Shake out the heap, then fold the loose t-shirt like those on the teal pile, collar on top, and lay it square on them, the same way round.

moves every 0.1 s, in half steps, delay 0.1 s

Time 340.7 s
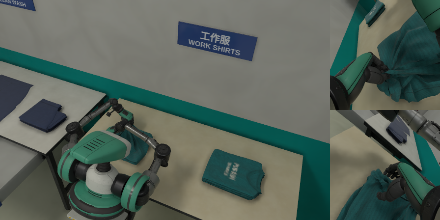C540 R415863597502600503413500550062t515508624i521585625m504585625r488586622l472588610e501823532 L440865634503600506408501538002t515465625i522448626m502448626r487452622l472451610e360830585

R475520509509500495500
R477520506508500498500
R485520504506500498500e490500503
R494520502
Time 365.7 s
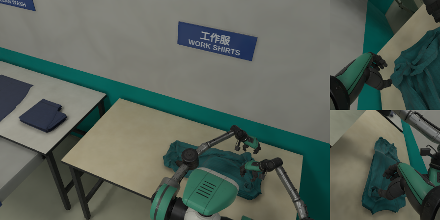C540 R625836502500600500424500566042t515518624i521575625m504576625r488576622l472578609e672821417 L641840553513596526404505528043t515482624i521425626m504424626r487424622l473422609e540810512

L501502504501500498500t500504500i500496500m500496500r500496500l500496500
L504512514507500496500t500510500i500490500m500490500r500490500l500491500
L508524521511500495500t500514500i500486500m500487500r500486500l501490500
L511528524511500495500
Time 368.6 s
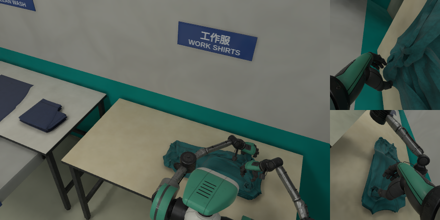C540 R625836502500600500424500565042t515518624i521575625m504576625r488576622l472578609e672821417 L645859563520588543405508529052t515487624i521419626m504422626r487419622l472422609e538820515

L499500498t500496500i500505500m500506500r500505500l500505500
Lt500496500i500506500m500506500r500505500l500505500
Lt500496500i500506500m500506500r500506500l500505500
Lt500496500i500506500m500506500r500506500l500505500
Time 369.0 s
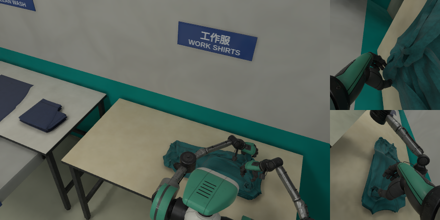C540 R625836502500600500424500565042t515518624i521575625m504576625r488576622l472578609e672821417 L645859563520588542405508529040t515482624i521426626m504430626r487425622l472429609e538820515

Lt500496500i500506500m500506500r500506500l500505500
Lt500495500i500506500m500506500r500506500l500505500
Lt500495500i500506500m500506500r500506500l500505500
Lt500495500i500506500m500506500r500506500l500505500
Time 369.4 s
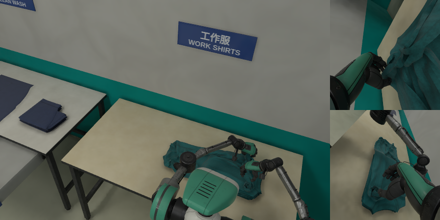C540 R625836502500600500424500565042t515518624i521575625m504576625r488576622l472578609e672821417 L645859563520588542405508529027t515477624i521433626m504437626r487433622l472435609e538820515

Lt500495500i500506500m500506500r500506500l500505500
Lt500495500i500506500m500506500r500506500l500505500
Lt500495500i500506500m500506500r500506500l500506500
Lt500494500i500507500m500506500r500506500l500506500
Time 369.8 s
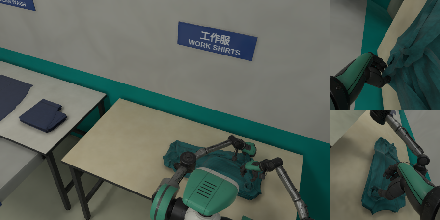C540 R625836502500600500424500565042t515518624i521575625m504576625r488576622l472578609e672821417 L645859563520588542405508529014t515471625i521441626m504444626r487441622l472441609e538820515

Lt500494500i500507500m500507499r500506500l501506500
Lt500494500i500507499m500506499r500506499l501506500
Lt499494500i500508498m500505499r500506499l500505500
Lt499493499r500506500
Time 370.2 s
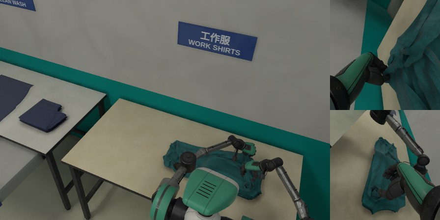C540 R625836502500600500424500565042t515518624i521575625m504576625r488576622l472578609e672821417 L645859563520588542405508529002t516466625i521448626m504451626r487448622l473449610e538820515

hold
Lt501480493i499509496m501507496
Lt504465484i498518492m502511494
Lt506454474i497524487m502514491
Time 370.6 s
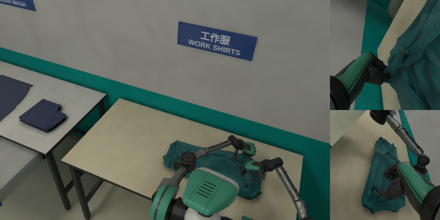C540 R625836502500600500424500565042t515518624i521575625m504576625r488576622l472578609e672821417 L645859563520588542405508529000t516465625i521449626m504451626r487453622l472451609e538820515

hold
Lt505456475i498525487
Lm501514492
L500498500
hold
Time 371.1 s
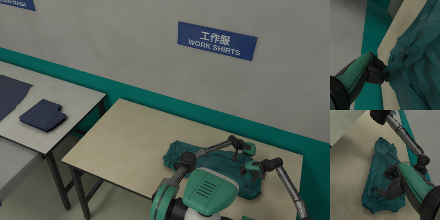C540 R625836502500600500424500565042t515518624i521575625m504576625r488576622l472578609e672821417 L645859563520588542405508529000t516463625i521448626m503452626r487453622l472451609e538820515

hold
hold
L496484495494500502500
L493472491489500505500
L492466492487500506500
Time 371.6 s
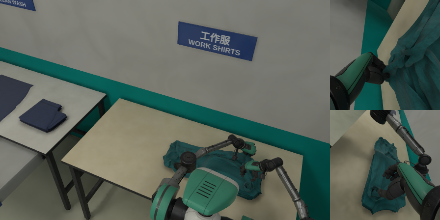C540 R625836502500600500424500565042t515518624i521575625m504576625r488576622l472578609e672821417 L645857562520590540405508529000t516463625i521448626m503452626r487453622l472451609e538820514

L491468490487500506500
L484478486488500508500
L478490481486500508500
L476496480485500506500
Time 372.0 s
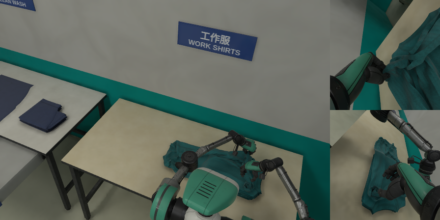C540 R625836502500600500424500565042t515518624i521575625m504576625r488576622l472578609e672821417 L642852559515594531404506528000t516463625i521448626m503452626r487453622l472451609e540816513

L474494480485500506500
L475496478486500508500
L476496480486500508500e483490507
L479504483487500506500e484494509
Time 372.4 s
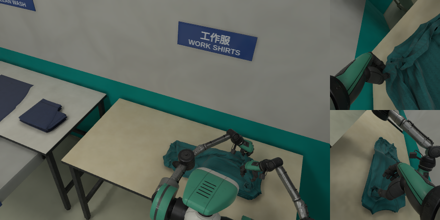C540 R625836502500600500424500565042t515518624i521575625m504576625r488576622l472578609e672821417 L636852555510597521404504528000t516463625i521448626m503452626r487453622l472451609e536816515

L478514489491500505500
L482520488491500505500
L483518490491500505500
L490512494
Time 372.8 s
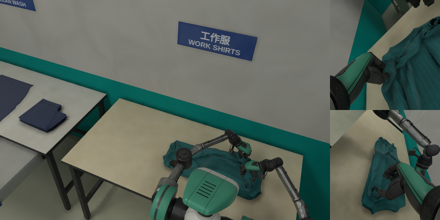C540 R625836502500600500424500565042t515518624i521575625m504576625r488576622l472578609e672821417 L632855552507599514404503527000t516463625i521448626m503452626r487453622l472451609e532816517

hold
hold
L499498498
hold
hold
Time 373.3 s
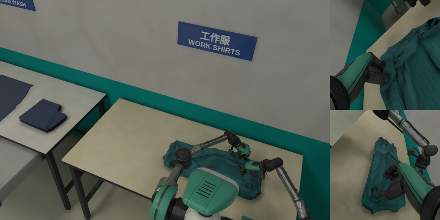C540 R625836502500600500424500565042t515518624i521575625m504576625r488576622l472578609e672821417 L631856551506599513404502528000t516463625i521448626m503452626r487453622l472451609e531816518

L496508499t505459476r500499500
L496516499t503470486i498515493m501504496r500493501l499494501
L496514499t500496497i500494500m501489499r499484501l498484501
Lt499515500i501482499m500475502r500478500l500476500
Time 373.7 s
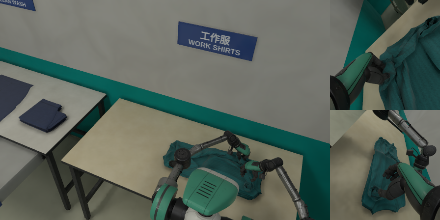C540 R625836502500600500424500565042t515518624i521575625m504576625r488576622l472578609e672821417 L631857551506599513404502527000t516462625i520448626m503452626r487452622l472450610e530817518

Lt500519500i503481499m501479500l501483499
Lt499519501i502484499m501485499r501491499
Lt500508500i501494500m500496498r501495499l501496499
Lt500501500m500499500l501497500
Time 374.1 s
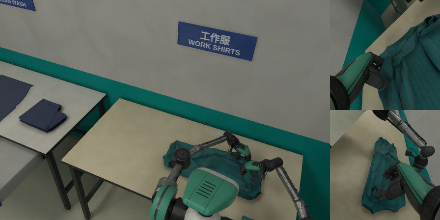C540 R625836502500600500424500565042t515518624i521575625m504576625r488576622l472578609e672821417 L631858551506599513404502527035t515478624i521428625m504428625r487430622l472428610e530818519

hold
Ll500499500
hold
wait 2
R478500510500498500500 L498480499
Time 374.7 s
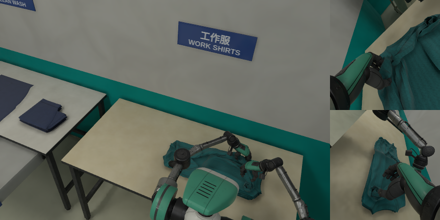C540 R625836502500600500424500565042t515518624i521575625m504576625r488576622l472578609e672821417 L631858551506599513404502527037t515479624i521427625m504427625r488427621l472425609e530818519

R456500522500496500500 L496460499
R445498527500494500500 L494452500
R445498527 L490454501
R441500528500496500500 L472460512
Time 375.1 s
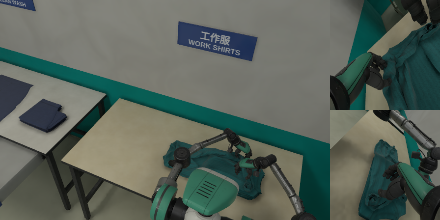C540 R616836507500600500422500563042t515518624i521575625m504576625r488576622l472578609e671821424 L630851551506599513404502528037t515479624i521427625m504427625r488427621l472425609e530815518

R436500532500496500500e479488551 L454466527502502499500e464482512
R431500536500496500500 L444470536504502499500
R431498536 L442470537504502499500
R433498535502496499500 L443468534502502499500
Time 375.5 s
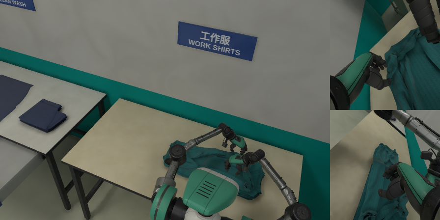C540 R603836514500600499421501561042t515518624i521575625m504576625r488576622l472578609e666819435 L620844557507599515404502529037t515479624i521427625m504427625r488427621l472425609e523811520

R433500535 L443470534502502499500
R433500535501496502500 L443470534504502499500
R433498535501496502500e460486550 L444472536504502499500
R431498536502496499500 L440482537502504499500
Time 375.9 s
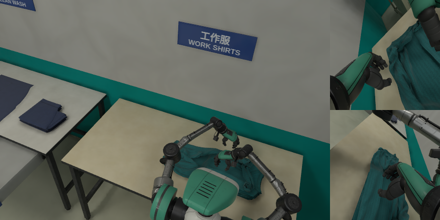C540 R589836522500600499419500559042t515518624i521575625m504576625r488576622l472578609e659818447 L608837565508598517405503530037t515479624i521427625m504427625r488427621l472425609e515810522

R432498533502496499500 L435492536
R433500535 L431502537e464500506
R433500537501496502500 L433500537500502500500e466498503
R433500535502494499500 L433498537e472500504
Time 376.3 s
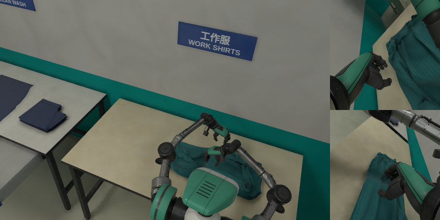C540 R574836530500600499418500557042t515518624i521575625m504576625r488576622l472578609e649815458 L595836573509598518405503532037t515479624i521427625m504427625r488427621l472425609e508810523

R432500533502494499500 L433500535499502502500e478502502
R433498535 L433500537499502502500e481502499
R437498534501496502500 L439498535501502502500e485500500
R460498521 L462498521500502500500
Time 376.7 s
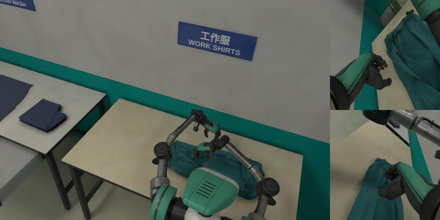C540 R560836537500600499416501554042t515518624i521575625m504576625r488576622l472578609e637813467 L581836581509598517406502533037t515479624i521427625m504427625r488427621l472425609e503810524

L485500506
R502498499
hold
hold
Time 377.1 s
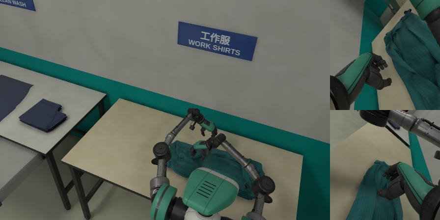C540 R557836539500600500415500553042t515518624i521575625m504576625r488576622l472578609e632813469 L578836583509598517406503534037t515479624i521427625m504427625r488427621l472425609e501811524

hold
hold
R500498500
hold
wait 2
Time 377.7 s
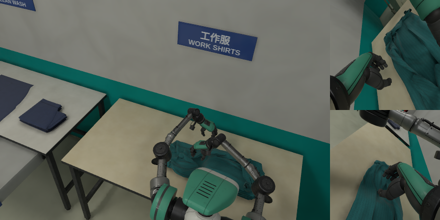C540 R557836539500600500415500553042t515518624i521575625m504576625r488576622l472578609e632813469 L578836583509598517406502534037t515479624i521427625m504427625r488427621l472425609e501811524

B500503500
B500513499
B500526499
B500539499
B499548499
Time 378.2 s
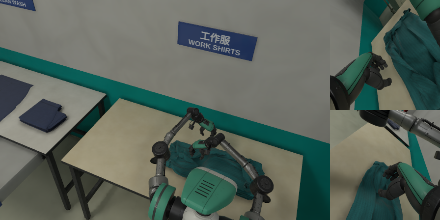C540 R553835541499600500415499553042t515518624i521575625m504576625r488576622l472578609e627813471 L574836584508598517406502534037t515479624i521427625m504427625r488427621l472425609e497810526

B499554498
B500554498
B500550498
B500543498
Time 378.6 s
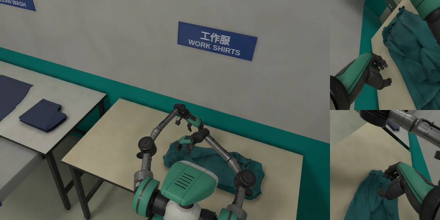C540 R533836551500600500415500553042t515518624i521575625m504576625r488576622l472578609e608813480 L554836594509598517406503534037t515479624i521427625m504427625r488427621l472425609e478810536

B500533498
B500520499
hold
hold
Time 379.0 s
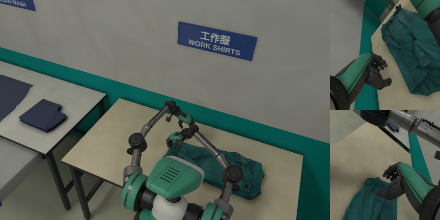C540 R520836557500600499416500554042t515518624i521575625m504576625r488576622l472578609e595813486 L541836601509598517406503535037t515479624i521427625m504427625r488427621l472425609e466811542

hold
hold
hold
hold
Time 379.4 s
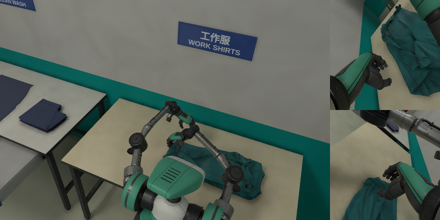C540 R521836557500600500416500554042t515518624i521575625m504576625r488576622l472578609e595813486 L542836600509598517406502535037t515479624i521427625m504427625r488427621l472425609e465811542

hold
hold
hold
hold
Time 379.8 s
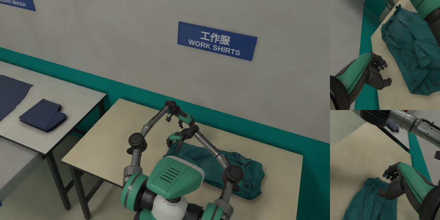C540 R521836557500600500416500554042t515518624i521575625m504576625r488576622l472578609e595813486 L542836600509598517406502535037t515479624i521427625m504427625r488427621l472425609e465811542

B500500499
B500503490
B499507474
B499512458
B499514451
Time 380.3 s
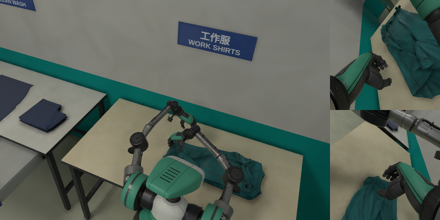C540 R524836557500600500417500557042t515518624i521575625m504576625r488576622l472578609e596813483 L547836599509598516408502538037t515479624i521427625m504427625r488427621l472425609e468811544

B499513454
B499508467
hold
hold
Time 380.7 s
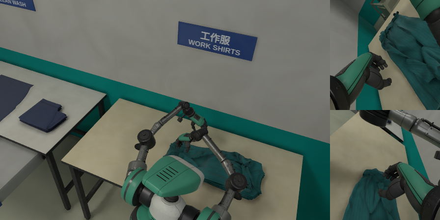C540 R535836555500600500425500566042t515518624i521575625m504576625r488576622l472578609e598813473 L564836594511598515413502549037t515479624i521427625m504427625r488427621l472425609e479811549

hold
hold
R482512503500496500500t500499500i500501500r500501500l500501500 L475512509498498501500t500501500r500499500l500499500
R465524508500490500500 L453524517496496501500
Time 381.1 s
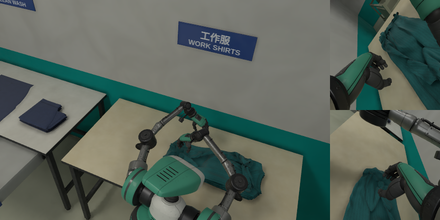C540 R536836555500600500426500567042t515518624i521575625m504576625r488576622l472578609e598813473 L565836594511598515413502550037t515479624i521427625m504427625r488427621l472425609e479810549

R455530510499488498500 L441530520494494502500
R455530510499488498500 L441530520494494502500
R458530507500488500500 L443530520494494502500
R461530509500490500500e475500513 L443528520494494502500
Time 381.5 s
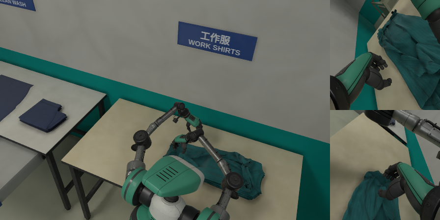C540 R528842557500600499420501561043t515518624i521576625m504576625r488577622l472578609e592815477 L553842598510599512411503546038t515480624i521427625m504427625r488426621l472424609e470814551

R459528509500490500500e471488514 L443528520494494502500
R457528508499488498500e468488513 L443530520494494502500
R457530508501488498500e466490513 L443530520495494504500
R461532509502490499500e467492515 L445532519495496504500
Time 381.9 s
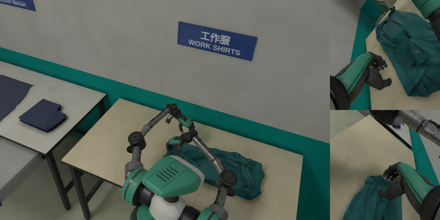C540 R519848559501600499416502554043t515518624i521576625m504576625r488577622l472578609e586814480 L542848602509599509409504542038t515480624i521427625m504427625r488426621l472424609e462818552

R471534508500492500500e475496509 L461534515496498501500
R483542505e484508509 L478542510496498499500
R489544505500496500500 L488544508496500499500
R491544505499496498500 L488542508496500499500
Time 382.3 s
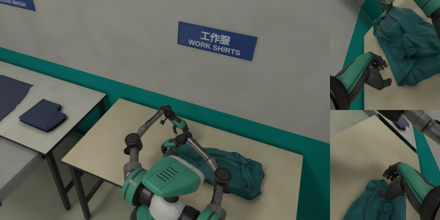C540 R513856561502600499413502549043t515518624i521576625m504576625r488577622l472578609e580814482 L533856606507600506408505540038t515480624i521427625m504427625r488426621l472424609e458821551

R488544503 L487544506496500499500
R486540504499498498500 L487542506496500499500
R492526502 L490526503
hold
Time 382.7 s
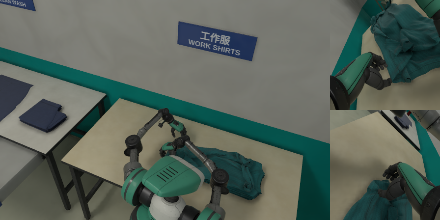C540 R511865562503600498412504547043t515518624i521576625m504576625r488577622l472578609e577819484 L530865607508600502408507540038t515480624i521427625m504427625r488426621l472424609e458825551

hold
hold
hold
hold
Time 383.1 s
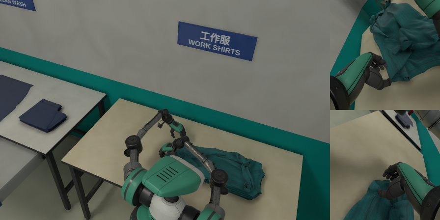C540 R510866562504600498412504547043t515518624i521576625m504576625r488577622l472578609e577819484 L530866607508600502409507540038t515480624i521427625m504427625r488426621l472424609e458826551

L502500499
L502500499
hold
hold
R502516499 L502516499
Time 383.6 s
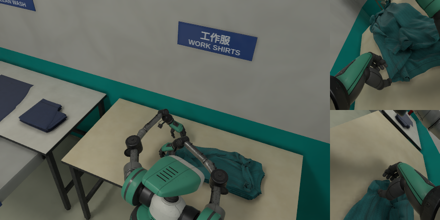C540 R510866562503600498412504547043t515518624i521576625m504576625r488577622l472578609e577819484 L530866607508600502409507540038t515480624i521427625m504427625r488426621l472424609e458826551

R502534501 L504534499e500508500
R504544501 L504544499e500512500
R504540501 L502538501e500512500
R502528499 L502526499
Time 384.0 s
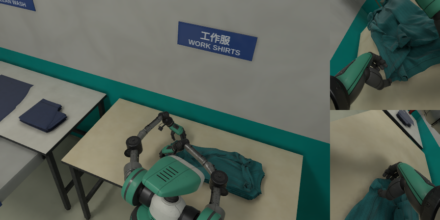C540 R511873562503600498412504547043t515518624i521576625m504576625r488577622l472578609e577823484 L531874607508600502409507540038t515480624i521427625m504427625r488426621l472424609e459827551

R500516500 L501514498
R500508500e499498498 L499508498
R499508498e501498498 L498510501
R500508500e501502498 L500510500
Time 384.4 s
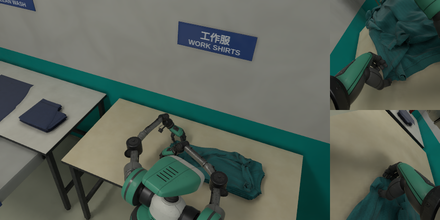C540 R511877562504600498412504546043t515518624i521576625m504576625r488577622l472578609e577825484 L531877607508600502409507540038t515480624i521427625m504427625r488426621l472424609e459829551

R500510500e501506498 L500510500
R500506500e501502498 L500504500
L500502500
Rm500501501
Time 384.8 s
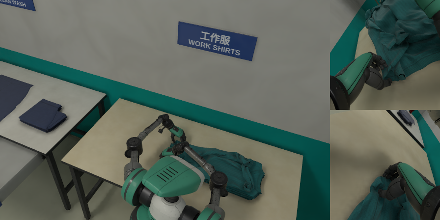C540 R511878562504600498412504547043t515518624i521576625m504576625r488577622l472578609e577825484 L531878607508600502409507540038t515480624i521427625m504427625r488426621l472424609e459829551

Li499499500
Rt500502500i500497500m500498500r500497500l500496500 L500502500500500500500t500498500i500502500m500503500r500502500l500503500
R500504500t500505500i500495500m500495500r500495500l500494500 L500504500t500495500i500504500m500505500r500504500l500505500
R500506500i500495500r500495500l500494500 L500506500i500504500m500505500r500504500l500505500
Ri500495500m500496500r500495500l500494500 L498506501500500500500t500496500i500505500m500505500r500504500l500505500
Rt500505500i500495500m500495500r500495500l500495500 L499506502499500498500t500496500i500505500m500505500r500504500l500505500
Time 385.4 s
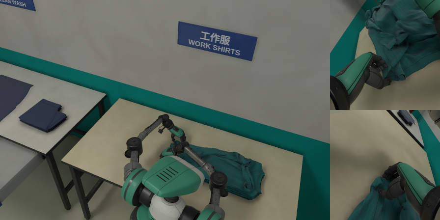C540 R511878562504600498412504547037t515519624i521572625m504572625r488572622l472573609e577825484 L531878607509600502409507540032t515477624i521429625m504431625r488430621l472429609e459829551

Ri500495500r500495500l500495500 Lt500496500i500505500m500505500r500504500l500505500
R498506501499500498500t500505500i500495500m500496500r500495500l500495500 L499506502498500499500t500496500i500506500m500505500r500504500l500505500
Rt500506500i500495500m500495500r500495500l500495500 L498506501497500497500t500495500i500506500m500506500r500504500l500505500
Rt500507500i500494500r500495500l500495500 Lt500495500i500507500m500506500r500504500l500505500
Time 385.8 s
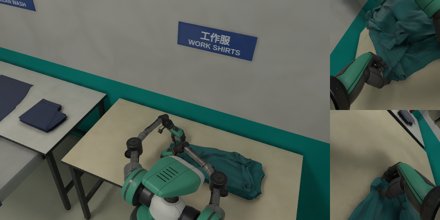C540 R511878562504600498412505547031t515520625i521566626m504567625r488566622l472567609e577825484 L531878607510599501409509540025t515474624i521433626m504436626r488435621l472435609e459830551

Rt500502500i500494500m500495501r500495500l500495500 L497508503499500498500t500494500i500508500m500506500r500504500l500505500
R501506502498500499500i500494500m500495500r500495500l500495500 L499508502499500496500t501493499i500508499m500506499r500504500l500505500
Ri500494500m500495500r500495500l500495500 Lt500493499i500510498m500506499r500504500l500505500
Ri500494500m500494500r500495500l501495500 L497508503498500499500t500493500i500505499m500506500r500504500l500506500
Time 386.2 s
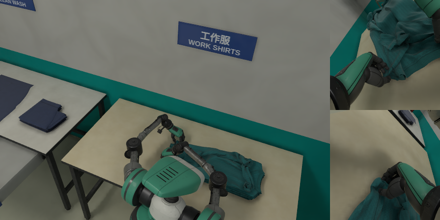C540 R511878562505600498412506547024t514521625i521559626m504561626r488560622l472560609e576824484 L531878607513599500409512540015t515471625i521439627m504443626r488440621l472441609e459830551

R501506502500500500500i500494499m500495500r500494500l501495500 L499508502498500499500m500505500r500504500l500506500
Ri500493499m500495500r500494500l500495500 L500508500498500499500t500493500m500506500r500504500l500506500
Ri500494499m500495500r500494500l500495500 Lt500491499m500507499r500504500
Ri500495499m500495500r500494499l500495500 Lt500490499r500505500l501503500
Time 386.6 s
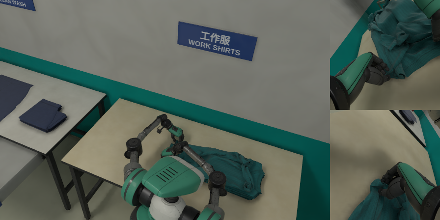C540 R511878562506600497412507546018t514520625i521551626m504555625r487554622l473554609e576824484 L531878607514599499409514539007t515467626i521442626m504448626r488445621l472448609e459831551

Rm500495500r500494499 Lt501493498i500503499m500503498r500505500
Rm500495500 Lt502478492i499512496m501507496r500506500
Rt501517498i499496499m500498499 Lt505464483i498520492m501511494
Rt503534490i498488494m500494496 Lt506456474i498524488m501515492
